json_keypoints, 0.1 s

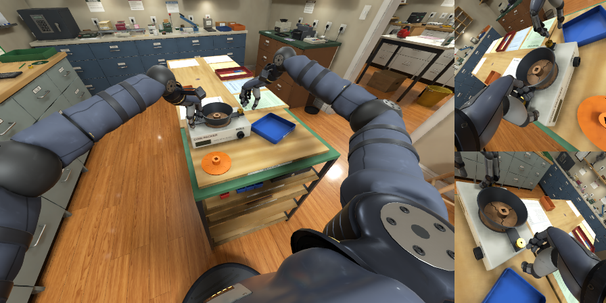R 621 -416 943, 0 0 -100, 91 41 0, 30, tips 15 25 125, 21 70 125, 4 70 126, -13 70 122, -27 72 109. L 624 -165 936, 0 0 -100, -68 74 0, 31, tips 15 -24 124, 21 -69 125, 4 -70 125, -12 -71 122, -28 -72 109. Base. Head -28 46. Camera 121 -38 1288, 61 -33 -72, -47 -88 0
{"right": {"points": [621.2, -415.5, 1063.0, 598.3, -425.9, 943.0, 644.2, -405.2, 943.0], "thumb": [14.8, 24.6, 124.6], "index": [21.0, 69.7, 125.4], "middle": [3.9, 70.1, 125.6], "ring": [-12.9, 70.3, 121.8], "little": [-27.5, 71.7, 109.1]}, "left": {"points": [623.4, -165.3, 1055.5, 606.6, -146.5, 935.5, 640.8, -183.7, 935.5], "thumb": [14.7, -24.3, 124.4], "index": [20.7, -69.5, 125.2], "middle": [4.1, -70.3, 125.3], "ring": [-12.3, -70.5, 122.1], "little": [-27.6, -71.9, 109.3]}, "base": [0.0, 0.0, 0.000], "head": [-0.490, 0.804]}

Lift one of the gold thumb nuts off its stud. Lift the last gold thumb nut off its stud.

{"right": {"points": [629.7, -397.4, 1065.1, 605.3, -404.4, 945.1, 654.0, -390.5, 945.1], "thumb": [14.6, 24.0, 124.4], "index": [20.9, 69.9, 125.4], "middle": [3.9, 69.6, 125.6], "ring": [-12.7, 70.7, 121.7], "little": [-27.5, 71.5, 109.0]}, "left": {"points": [651.2, -163.2, 1063.1, 634.2, -144.5, 943.1, 668.3, -181.8, 943.1], "middle": [4.1, -69.9, 125.2], "ring": [-12.3, -69.4, 122.1], "little": [-27.6, -72.0, 109.4]}}
